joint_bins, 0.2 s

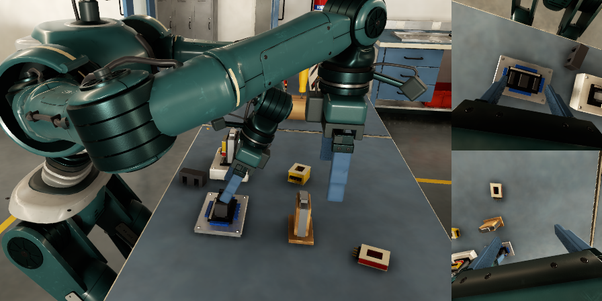R joints 107 46 -89 86 -79 105 -138, 499 -259 239, 0 0 -100, 0 -100 0, 110. L joints 89 8 -95 93 -67 86 -94, 321 -49 72, -41 -2 -91, -5 100 0, 77. Torso joints 324. Base. Camera 419 -771 505, -13 89 -43, 99 15 1

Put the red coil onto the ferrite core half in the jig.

122 122 125 124 124 120 134 232 134 151 126 141 119 118 152 173 135 128 128 128
